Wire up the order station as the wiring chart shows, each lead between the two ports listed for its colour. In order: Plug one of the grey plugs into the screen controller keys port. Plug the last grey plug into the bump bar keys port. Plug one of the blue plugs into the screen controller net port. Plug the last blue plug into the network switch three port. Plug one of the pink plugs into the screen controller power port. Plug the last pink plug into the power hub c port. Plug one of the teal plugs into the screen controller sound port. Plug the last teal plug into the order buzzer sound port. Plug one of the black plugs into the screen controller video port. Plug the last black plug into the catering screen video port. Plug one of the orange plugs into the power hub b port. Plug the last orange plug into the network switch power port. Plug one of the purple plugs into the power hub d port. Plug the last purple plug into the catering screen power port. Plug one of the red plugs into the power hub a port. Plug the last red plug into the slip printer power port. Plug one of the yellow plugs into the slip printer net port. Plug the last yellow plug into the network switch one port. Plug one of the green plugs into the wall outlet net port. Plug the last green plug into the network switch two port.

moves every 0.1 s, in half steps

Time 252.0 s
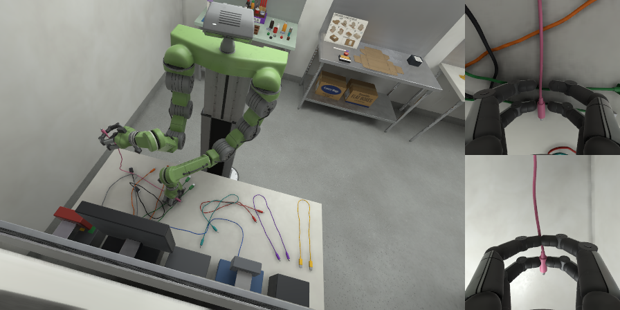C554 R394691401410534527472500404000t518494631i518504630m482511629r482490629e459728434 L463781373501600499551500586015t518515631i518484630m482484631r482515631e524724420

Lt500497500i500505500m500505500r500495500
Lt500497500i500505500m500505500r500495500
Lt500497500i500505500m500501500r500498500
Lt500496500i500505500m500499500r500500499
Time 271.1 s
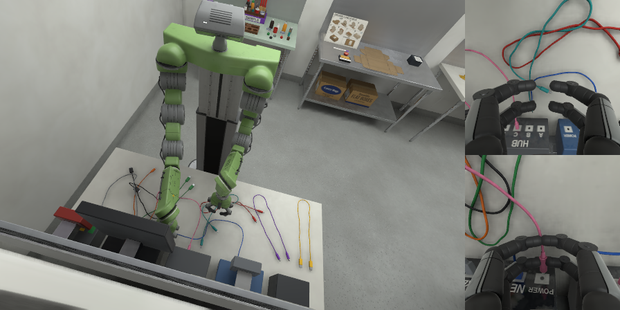C554 R460773326488599496596511476000t518494631i518505631m482511629r482490629e462712405 L521755349497599489597501477019t518517631i518483631m482483631r482517631e545714427

hold
R500498502
hold
hold
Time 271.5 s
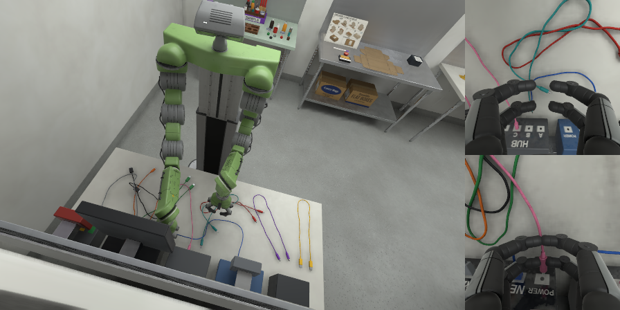C554 R460773325488599496596511476000t518494631i518505631m482511629r482490629e461712405 L521755349497599490597501477019t518517631i518483631m482483631r482517631e545714427

hold
hold
L498498504
hold
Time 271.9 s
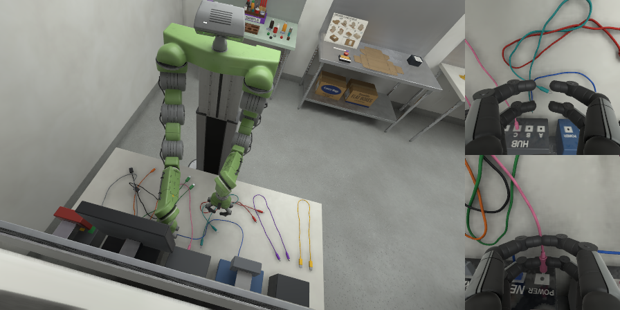C554 R460773325488599496596511476000t518494631i518505631m482511629r482490629e461712405 L521755349497599490597500477019t518517631i518483631m482483631r482517631e545714426

hold
hold
Ri500467467
hold
hold
hold
Ri500467466
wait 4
R498498500500500498500
R496498498
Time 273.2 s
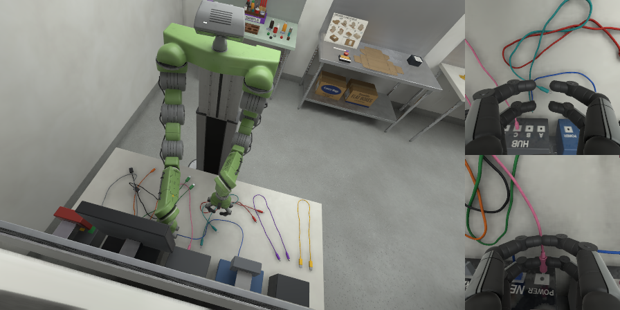C554 R460773325488599496597510476000t518494631i518505631m482511629r482490629e461711405 L521755349497599490597500477019t518517631i518483631m482483631r482517631e545714427

R494498495
R493498493
R493498493
R495498491
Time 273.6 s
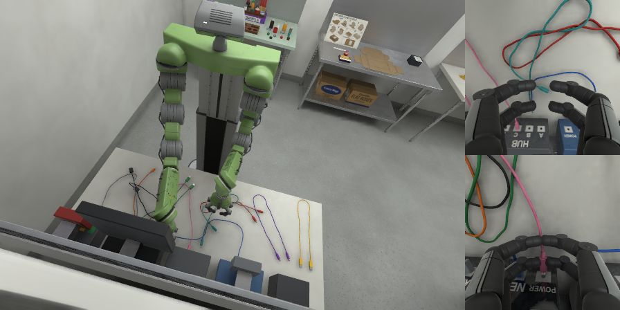C554 R459773323489599496597510476000t518494631i518505631m482511629r482490629e461709403 L521755349497599490597500477019t518517631i518483631m482483631r482517631e545714427

R495498491
R493498489m500467472
R491498489496500500500 L498500500
R492496485494500501500
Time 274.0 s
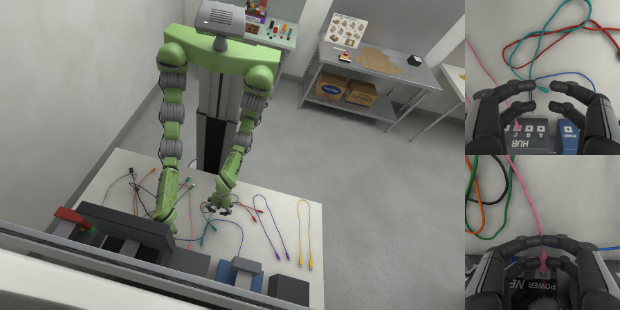C554 R458773322488599495596510475000t518494631i518505631m482511629r482490629e461706401 L521755349497599490597501477019t518517631i518483631m482483631r482517631e545714426

R492496483r500532471
R490494481
R491494477
R491496477
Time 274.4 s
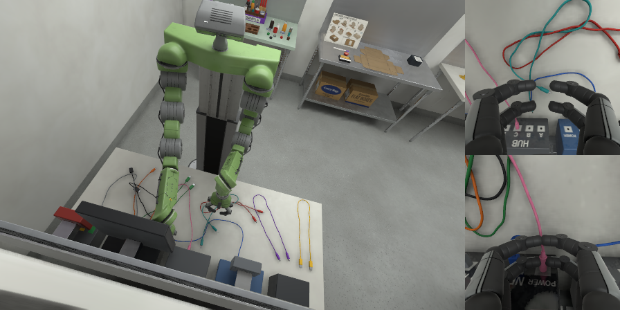C554 R458773320487599495596511475000t518494631i518505631m482511629r482490629e461702399 L521755349497599489597500477019t518517631i518483631m482483631r482517631e545714426

R490494479
R489494477
hold
R488494479
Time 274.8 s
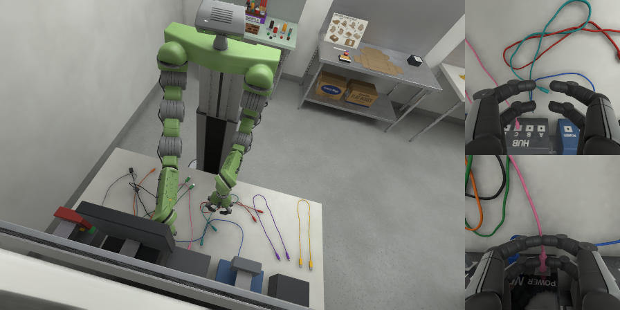C554 R458773320487599495596511474000t518494631i518505631m482511629r482490629e461699398 L521754350497599489597500477019t518517631i518483631m482483631r482517631e545714426

R491494489
R494494499
R496496502
hold
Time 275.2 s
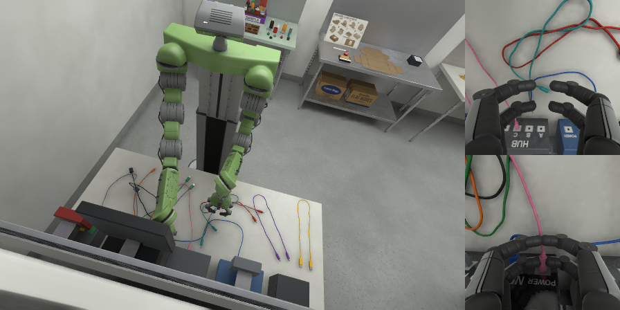C554 R458773320487599494596511475000t518494631i518505631m482511629r482490629e461705401 L521755348497599490597500477019t518517631i518483631m482483631r482517631e545714426

hold
hold
Ri500467467m500468473r500532472
Rt500516485i500475477m500475481r500525480
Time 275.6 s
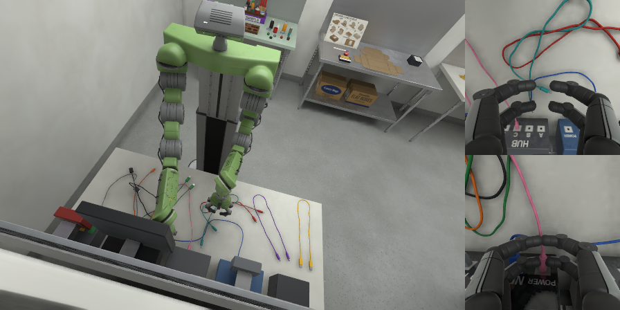C554 R458773320488599494596511475000t518494631i518505631m482511629r482490630e461705401 L521755349497599490597500477019t518517631i518483631m482483631r482517631e545714426

R496496500t500502495i500495492m500491494r500508494
Rt500491500i500511499m500505501r500494501
Rt500490500i500513499m500507501r500492501
Rt500489501i500514501m500507501r500492501
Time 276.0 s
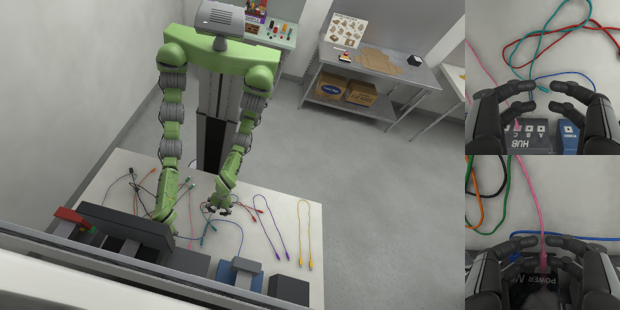C554 R458773319488599493596510475013t518485630i518514630m482515630r482487629e461705401 L521755349497599490597500477019t518517631i518483631m482483631r482517631e545714426

Rt500495501i500507502r500492502
Rt500499500i500501501m500501500r500492502
hold
R497494508t500501500m500499500r500494502
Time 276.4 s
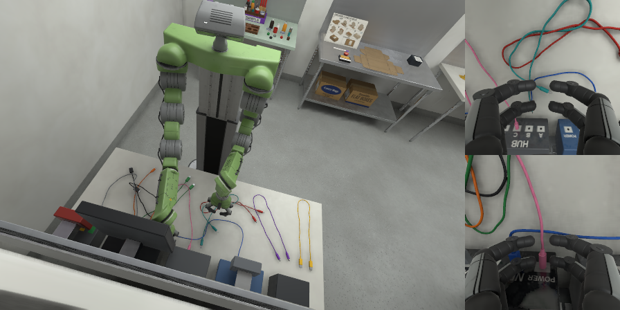C554 R458773319487599493596511475019t518482630i518518631m482518630r482481630e461705401 L521755349497599490597501477019t518517631i518483631m482483631r482517631e545714426

R497488512r500496502 L498498502500498500500
R500474516r500500501 L498500502500492500500
R499464526r500503500 L498500504500484500500
R486464557498500498500r500504499 L497500506502470504500
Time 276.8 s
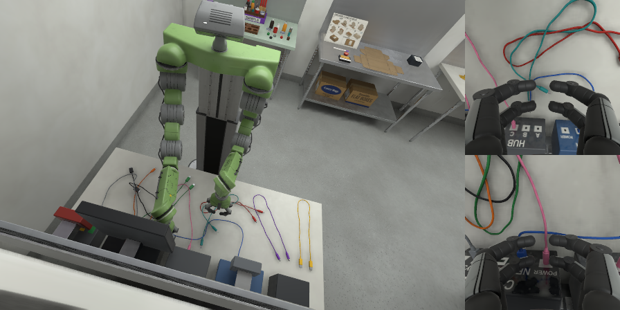C554 R457767323488599493596510475018t518483631i518517631m482517630r482480631e460709404 L521755349498599490599501485019t518517631i518483631m482483631r482517631e544714426

R470468589496498496500 L495502508501456506500
R460474610497498494500 L491504507501444506500
R457478616497500494500 L489504507501438506500
R455482616499500494500 L489504505499434508500
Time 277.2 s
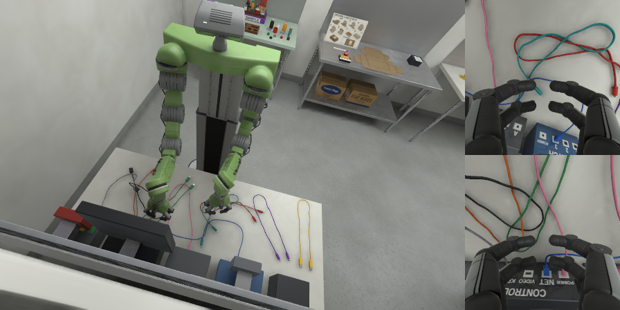C554 R449762345492599489597505476018t518483631i518517631m482517630r482482631e456727422 L519756350497599490596506526019t518517631i518483631m482483631r482517631e544717426

R455482614499500494500 L491504505499434508500
R458482610499500494500 L493504505499440508500
R461484600498498496500 L493502505497448508500
R471488575 L495502506497462506500e499506506
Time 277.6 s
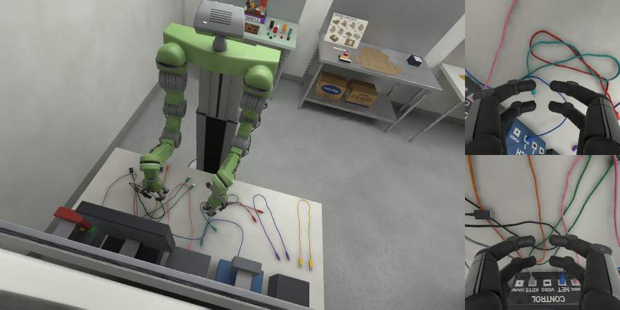C554 R441758367496599486597500477018t518483631i518517631m482517630r482482631e452734440 L517757350496599487577511563019t518517631i518483631m482483631r482517631e544721427

R480492550502500498500 L498500504498476502500
R491496523
R497502508 L500502500500498500500
hold
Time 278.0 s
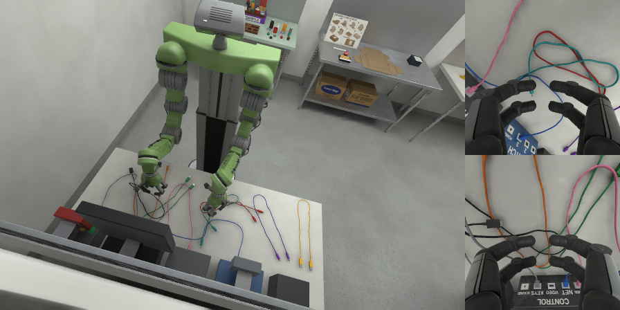C554 R439758371497599487597500477018t518483631i518517631m482517630r482482631e452733446 L517757350497599486572512568019t518517631i518483631m482483631r482517631e544721428

hold
B500501500
B500509500
B500523500
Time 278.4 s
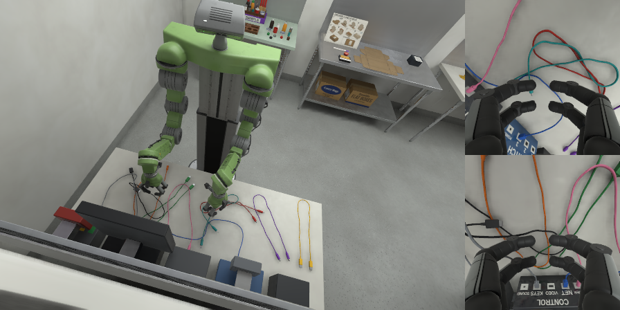C554 R440758371498599487597499477018t518483631i518517631m482517630r482482631e453733446 L518757350497599486572511568019t518517631i518483631m482483631r482517631e545721427

B501537500
B501545500
B501546500
L504498502 B500538500
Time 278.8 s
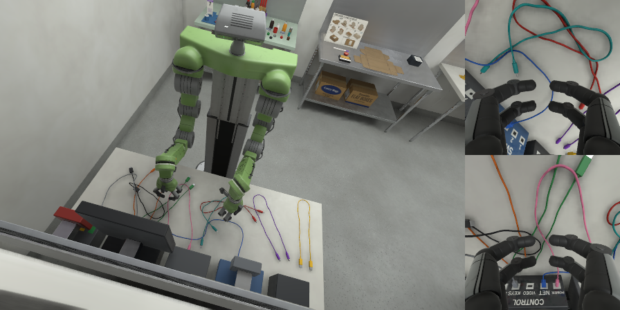C554 R460757365496599487597500477018t518483631i518517631m482517630r482482631e469733441 L538758345496599486572512568019t518517631i518483631m482483631r482517631e562721423

L493496505 B500524500
hold
hold
hold
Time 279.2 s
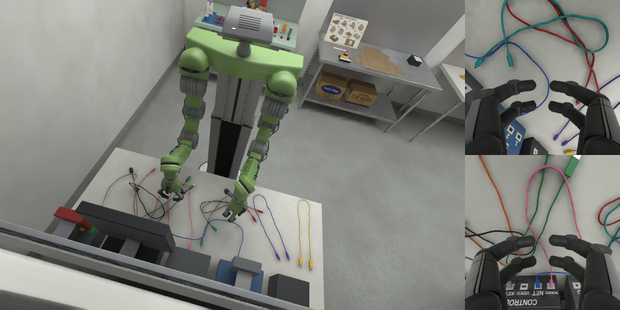C554 R462758365497599487597500476018t518483631i518517631m482517630r482482631e475733440 L540757345497599486572512568019t518517631i518483631m482483631r482517631e568721422

hold
hold
hold
hold
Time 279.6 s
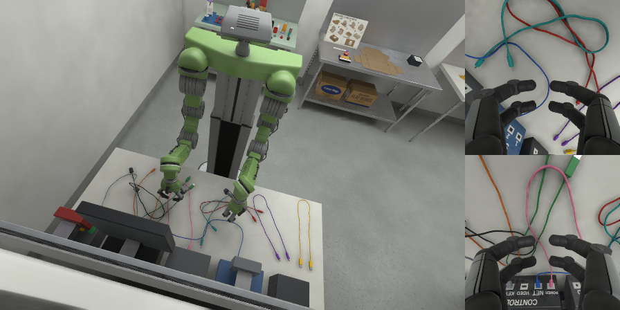C554 R463757365497599487597500477018t518483631i518517631m482517630r482482631e475733440 L541757344497599486572512568019t518517631i518483631m482483631r482517631e567721422

hold
hold
hold
R497496508t500498500i500502500m500502500r500499500 L486504498502498500500t500502500i500498500m500498500r500501500
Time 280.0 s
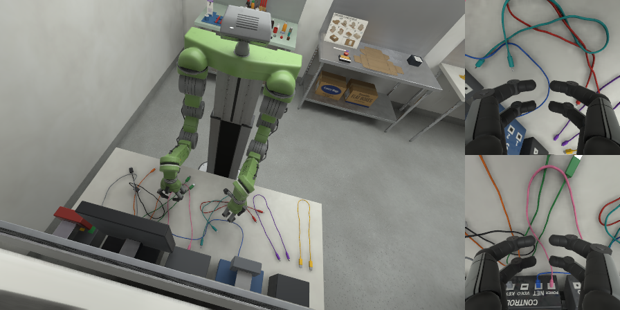C554 R462757365497599487597500477018t518483631i518517631m482517630r482482631e475733440 L540757344497599486572512568019t518517631i518483631m482483631r482517631e567721422

R492492513502500500500 L471510493504498498500r500502500
R483486526504500498500 L443520484508496497500
R474480535504500498500r500499500 L418528477510494497500
R469476543506500499500 L401534471513492495500
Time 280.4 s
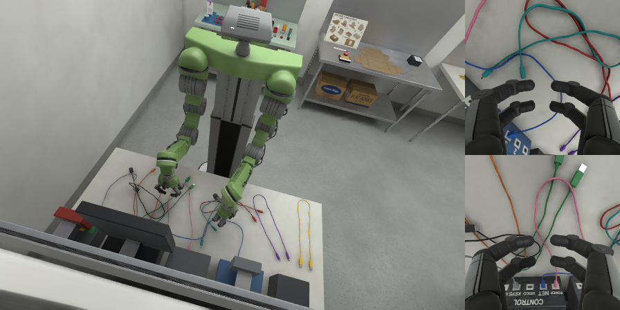C554 R458754371498599489597500477022t518481631i518519631m482519630r482481631e475729444 L527763340500600493570505571023t518519631i518481631m482481631r482519631e561720414

R467474547506500499500 L399536471513492495500
R469474547506500499500 L428542480
R473476541506500499500 L465548492502498500500
R482482532 L490540501
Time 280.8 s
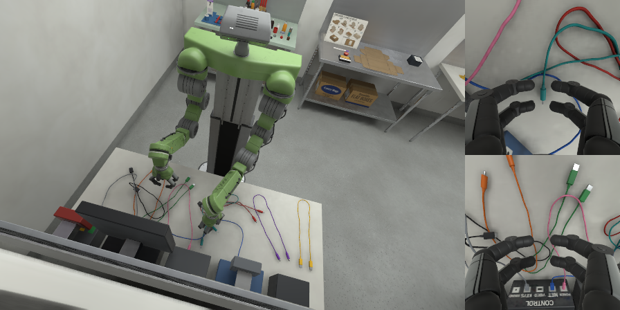C554 R451749380499600493597499477022t518481631i518519631m482519630r482481631e474720450 L514772336503600499568499574023t518519631i518481631m482481631r482519631e552718404

R490488521504500500500 L500524502
hold
L502504500500500502500
R500500500
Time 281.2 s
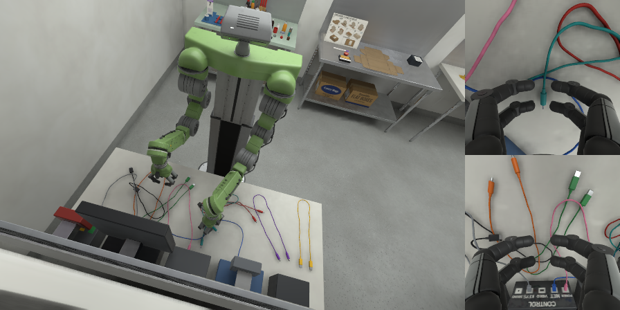C554 R451749381499600495597500477022t518481631i518519631m482519630r482481631e474718451 L514774337502600499568500574023t518519631i518481631m482481631r482519631e552719404

hold
hold
hold
R504498502 L504496502
R504498502
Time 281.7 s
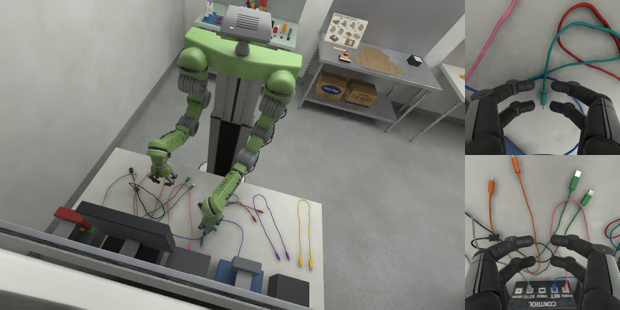C554 R451749381499600495597500477022t518481631i518519631m482519630r482481631e474718451 L514774337501600499568500574023t518519631i518481631m482481631r482519631e552719404

L504498500
hold
hold
R502498502
L502500502502500504500
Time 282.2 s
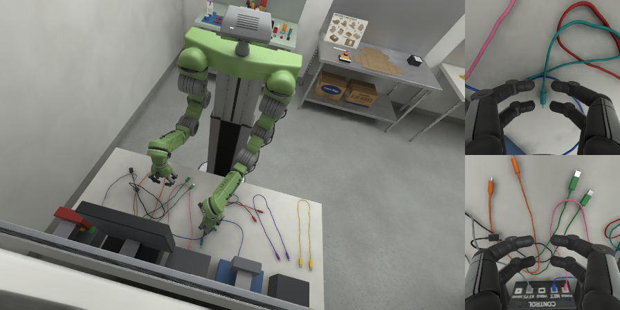C554 R451748381499600495597500477022t518481631i518519631m482519630r482481631e474718451 L514774336501600499568500574023t518519631i518481631m482481631r482519631e552719404

L504500500509500509500
L508504499518500520500
L511506495527498531500
L510512497527498529500
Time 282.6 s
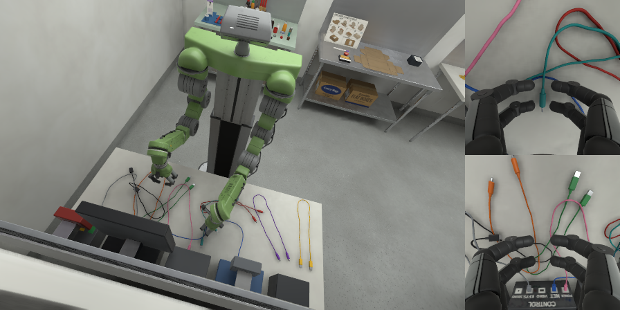C554 R451748381499600495597500477022t518481631i518519631m482519630r482481631e474718451 L515775336488599511567500574023t518519631i518481631m482481631r482519631e555719399

L506520499
L504522500504500504500
L500516502
L500508502
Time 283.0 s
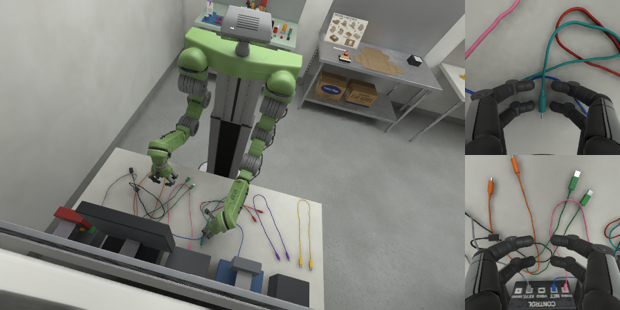C554 R451748381499600495597500477022t518481631i518519631m482519630r482481631e474717451 L516779336481597517567500574023t518519631i518481631m482481631r482519631e556719397

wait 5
L500502502m500499500
hold
hold
hold
Lt500495500i500505500m500504501r500496501
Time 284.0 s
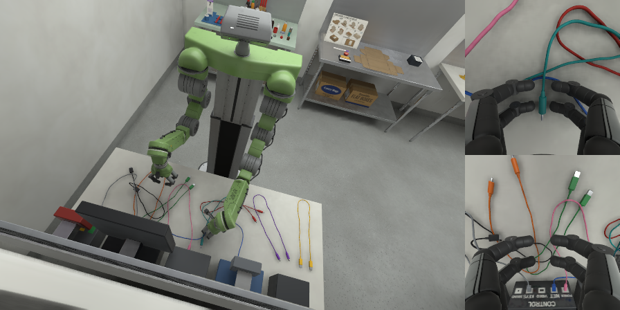C554 R451748381499600495597500477022t518481631i518519631m482519630r482481631e474717451 L515780336481597517567500574023t518519631i518481631m482481630r482519630e556719397

hold
Lt500495500i500505500m500505501r500495501
Lt500496500i500505500m500505500r500495500
Li500505500m500505500r500495500
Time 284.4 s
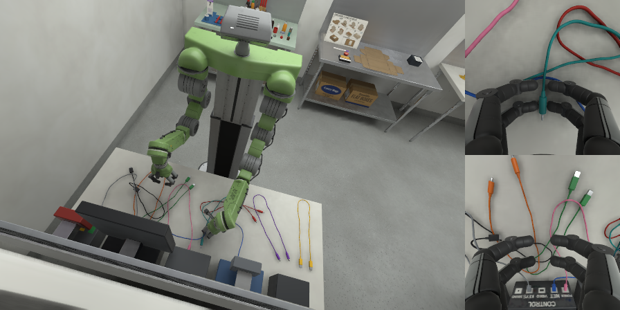C554 R451748381499600495597500477022t518481631i518519631m482519630r482481631e474717451 L515780336481597517567500574011t518514631i518486631m482486631r482514631e556719397

Lt500497500i500505500m500505500r500495500
L502500502t500497500i500505500m500499500r500501500
Lt500496500i500505500m500499500r500501500
Lt500496500i500505500
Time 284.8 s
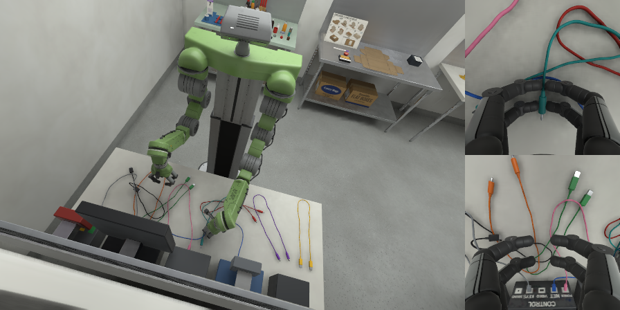C554 R451748381499600495597500477022t518481631i518519631m482519630r482481631e474717451 L515780336481597517567500574002t518510631i518492631m482487630r482513630e556719397

Lt500496499
Lt500496499
Lt500495496i500509494m500509496r500491496
L504500500t500499498i500504497m500504498r500496498
L506496497m500504499r500496499
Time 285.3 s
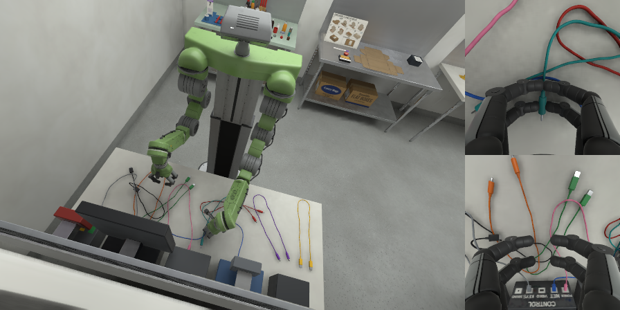C554 R451748381499600495597500477022t518481631i518519631m482519630r482481631e474717451 L516780336481597517567500574000t518507630i518495630m482488630r482512630e556719397

L515496490m500503499r500497499
L524496481
L531498475
L531496473
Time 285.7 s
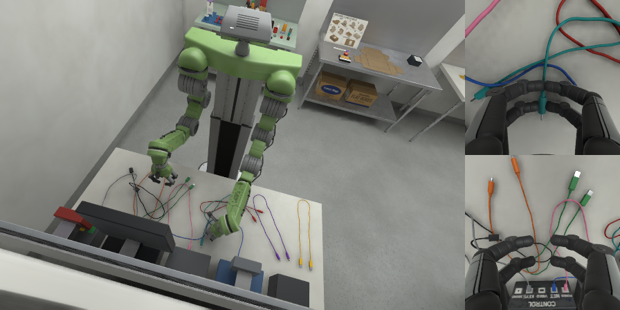C554 R451748381499600495597500477022t518481631i518519631m482519630r482481631e474717451 L520780332481597517567500574000t518508630i518495630m482488630r482512630e558718394

L527500479
L518500486
L511500493
Li500502499
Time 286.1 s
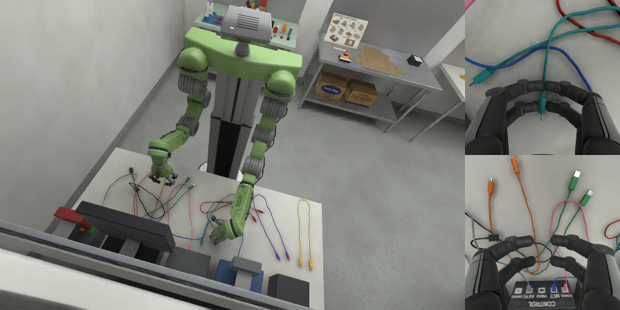C554 R451748381499600495597500477022t518481631i518519631m482519630r482481631e474717451 L524780328481597517567500574000t518508630i518495630m482488630r482512630e559716391

hold
L500500502
hold
Lt500500499i500501499m500502499r500498499
Lt500505500i500494500m500499500r500501500
Lt500510500i500487500m500494500r500505500
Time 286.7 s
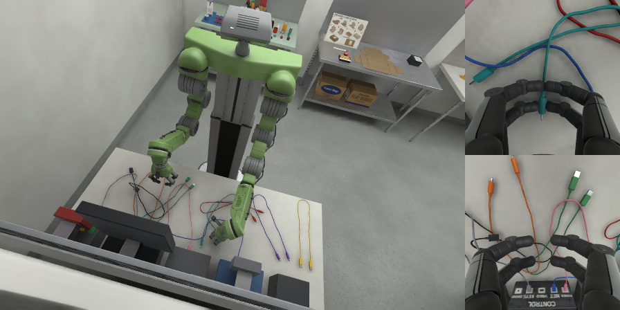C554 R451748381499600495597500477022t518481631i518519631m482519630r482481631e474717451 L524780328481597517567500574002t518511630i518493630m482487630r482513630e559716391

Lt500511500i500486500m500493500r500507500
Lt500507501m500493501r500507501
Lm500494501r500506501
Li500499501
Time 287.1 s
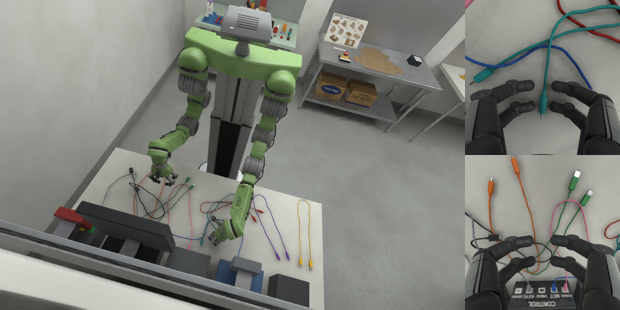C554 R451748381499600495597500477022t518481631i518519631m482519630r482481631e474717451 L524780328481597517567500574023t518520631i518481630m482481630r482519630e559716391

Lr500503501
L502494502
L502480502
L500472504493500493500m500501500r500499500
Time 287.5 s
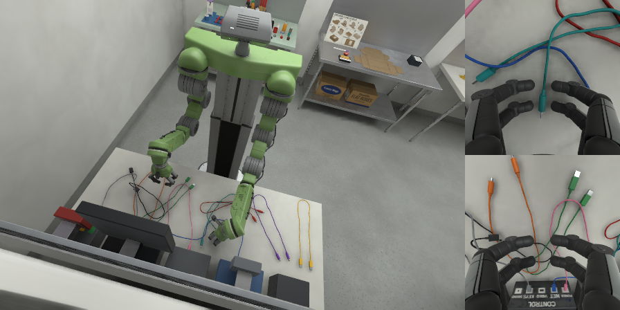C554 R451748381499600495597500477022t518481631i518519631m482519630r482481631e474717451 L524778328482597517567500574023t518520631i518481631m482479631r482521631e559716391

L495476506480500478500
L493484509473500471500m500502500
L493486507475500475500r500499500
L497490506484500482500
